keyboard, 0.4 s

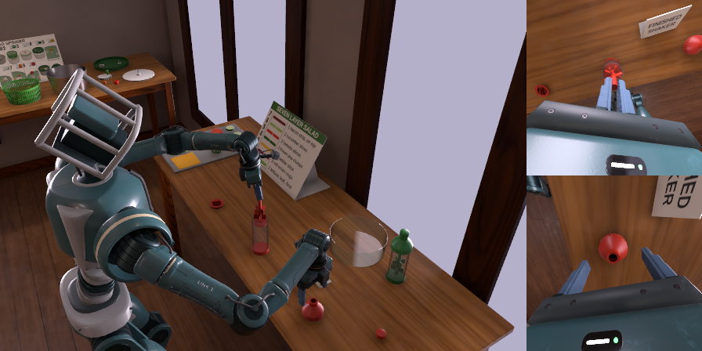R 136 1075 961, 0 100 0, 72 0 69, 92. L -29 911 1246, 18 98 1, 5 0 -100, 10. Base. Camera 1961, -1 55 83, 100 2 0

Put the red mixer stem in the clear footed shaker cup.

L> a1 f70 s1 x10
